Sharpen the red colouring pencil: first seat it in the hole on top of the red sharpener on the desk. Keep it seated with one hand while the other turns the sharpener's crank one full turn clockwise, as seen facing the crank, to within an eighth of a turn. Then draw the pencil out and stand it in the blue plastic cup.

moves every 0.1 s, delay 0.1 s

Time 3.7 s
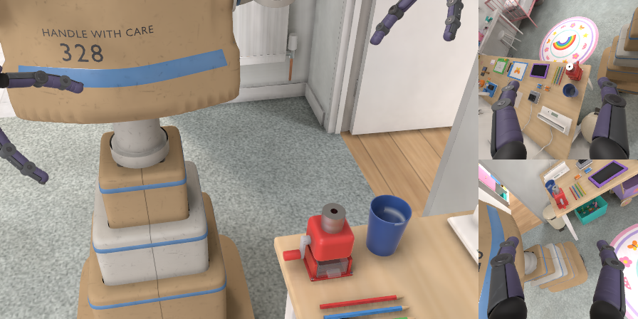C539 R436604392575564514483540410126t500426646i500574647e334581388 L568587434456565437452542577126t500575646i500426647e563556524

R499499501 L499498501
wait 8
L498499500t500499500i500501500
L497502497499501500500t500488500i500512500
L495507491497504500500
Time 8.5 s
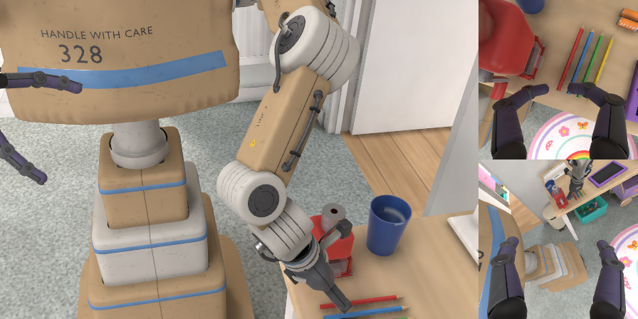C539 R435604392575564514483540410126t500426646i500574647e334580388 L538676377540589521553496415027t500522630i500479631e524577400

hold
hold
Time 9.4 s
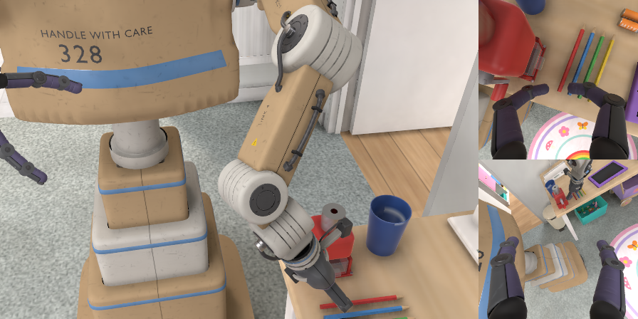C539 R435604392575564514483540410126t500426646i500574647e334581388 L538676377540589521553496415027t500522630i500479631e525576400

L503504503
L506509504
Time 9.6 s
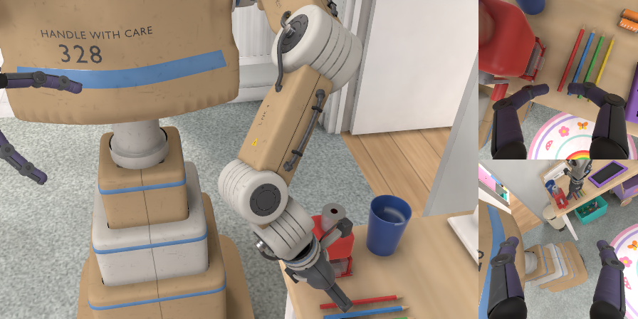C539 R435604392575564514483540410126t500426646i500574647e334581388 L538676377540589520553496415027t500522630i500479631e525576400

L508513504e505518501
L507515504e504521501
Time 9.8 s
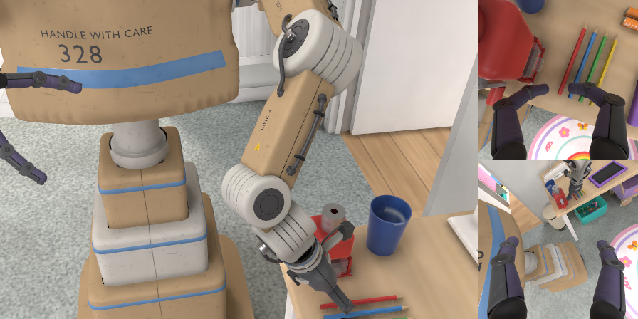C539 R435604392575564514483540410126t500426646i500574647e334581388 L539679378540589521553496415027t500522630i500479631e526578400

L504515503
L501512502
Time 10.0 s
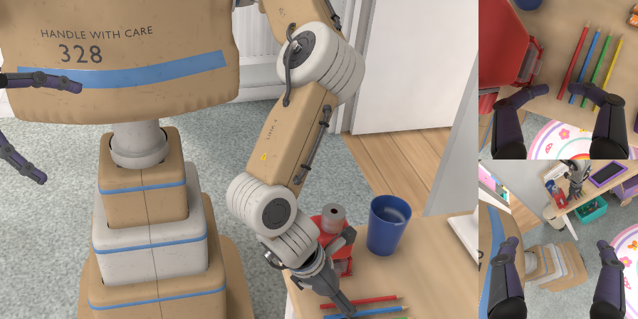C539 R435604392575564514483540410126t500426646i500574647e334580388 L541683379540589521553496415027t500522630i500479631e527582400

L500508502
L500505501
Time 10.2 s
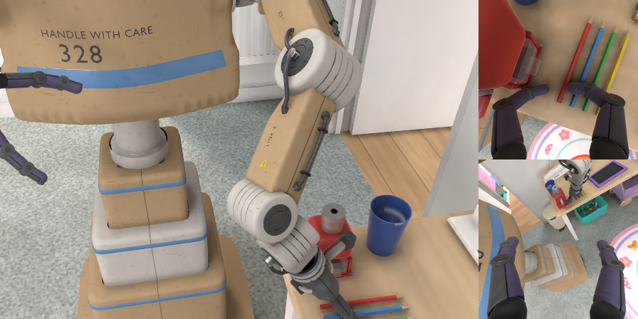C539 R435604392575564514483540410126t500426646i500574647e334580388 L541685379540589521553496415027t500522630i500479631e526585401

L500503501
L500503502t500498501i500505500
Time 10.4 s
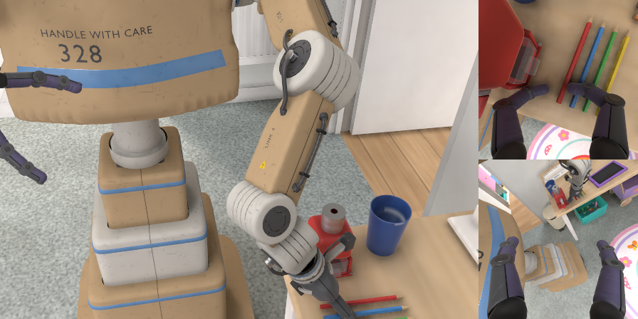C539 R435604392575564514483540410126t500426646i500574647e334580388 L541685378541589520553495415026t500521629i500479631e526585401

hold
Li500505500
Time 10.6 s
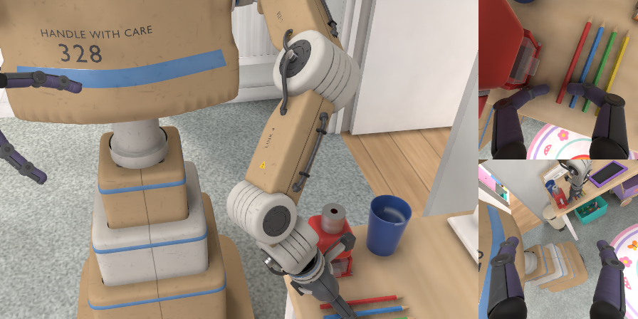C539 R435604392575564514483540410126t500426646i500574647e334580388 L541685378541589520553494415023t500520629i500480631e526585401

Lt500498502i500505500
Lt500498502i500505500
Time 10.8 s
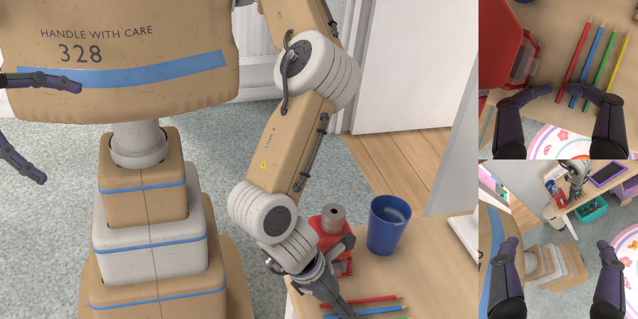C539 R435604392575564514483540410126t500426646i500574647e334581388 L541685378541589520553494416019t500519629i500483631e526585401

Lt500497501i500505500
Lt500497501i500505500
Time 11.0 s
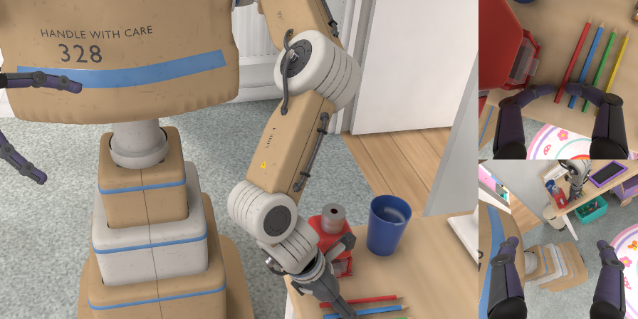C539 R435604392575564514483540410126t500426646i500574647e334581388 L541685378541589520553494416015t500517629i500486631e526585401

Lt500497501i500505500
Lt500497501i500505500
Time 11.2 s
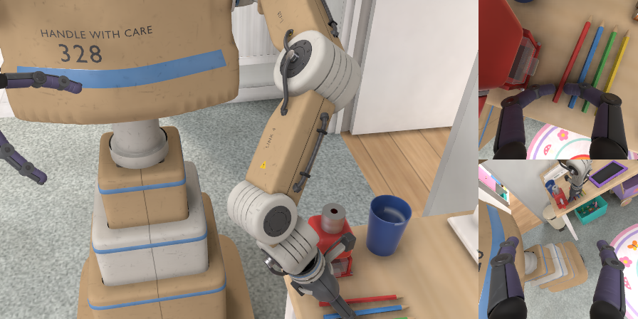C539 R435604392575564514483540410126t500426646i500574647e334581388 L541685378541589520553494416010t500515629i500489631e526585401

Lt500497501i500505500
Lt500496501i500505500
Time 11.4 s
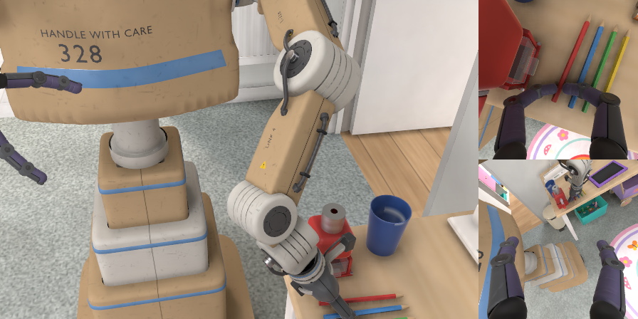C539 R435604392575564514483540410126t500426646i500574647e334581388 L541686378541589520553494415006t500514629i500491631e526585401

Lt500499500i500503498
Lt500498499i500505496
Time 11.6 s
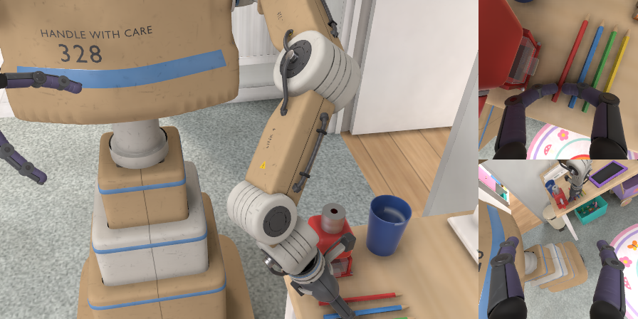C539 R435604392575564514483540410126t500426646i500574647e334581388 L541685378541589520553495415005t500513630i500492632e526585401

L499500503
L499497502
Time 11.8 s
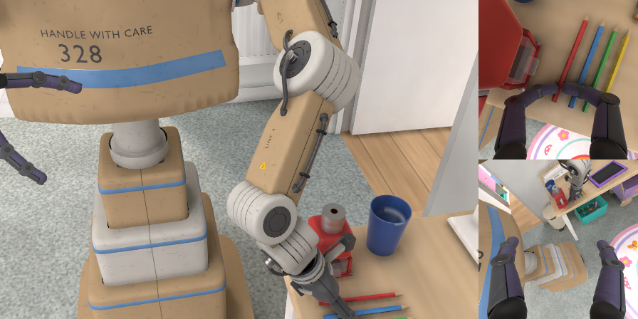C539 R435604392575564514483540410126t500426646i500574647e334581388 L541686378541589520553495415005t500513629i500492631e526586401

L500492502t500497499i500506497
L501486502t500496498
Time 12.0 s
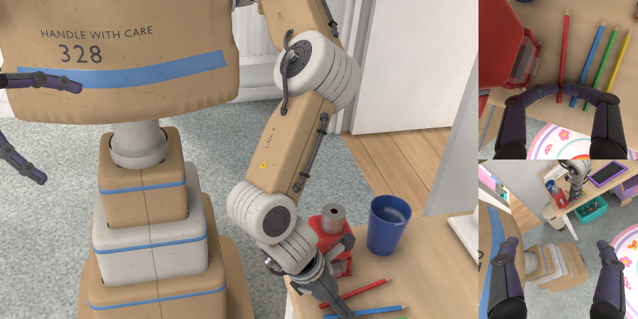C539 R435604392575564514483540410126t500426646i500574647e334581388 L541685378540589520553495415003t500513629i500494630e526585401

L501479502t500497499i500504499
L501473502
